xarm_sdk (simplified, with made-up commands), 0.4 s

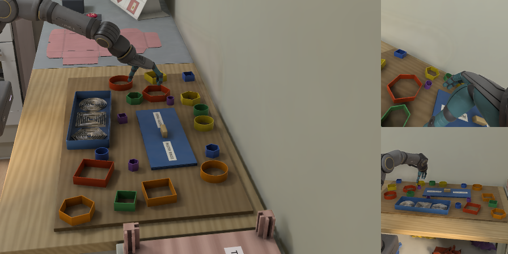R 653 -98 984, 6 29 -95, 98 -21 0, 81, tips 12 -13 102, 17 78 105, 3 83 105. Base. Camera 516 -1568 1661, 17 85 -50, 98 -18 3
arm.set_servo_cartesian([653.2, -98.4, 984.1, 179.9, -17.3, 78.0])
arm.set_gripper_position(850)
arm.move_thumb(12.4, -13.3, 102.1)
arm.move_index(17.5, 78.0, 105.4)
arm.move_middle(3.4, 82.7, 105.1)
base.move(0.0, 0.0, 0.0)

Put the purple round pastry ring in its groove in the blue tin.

arm.set_servo_cartesian([730.4, -84.3, 956.4, 180.0, -21.7, 74.8])
arm.set_gripper_position(537)
arm.move_thumb(12.4, 4.7, 103.9)
arm.move_index(17.5, 64.4, 105.2)
arm.move_middle(3.4, 64.9, 104.9)
base.move(-0.2, 0.1, 0.0)
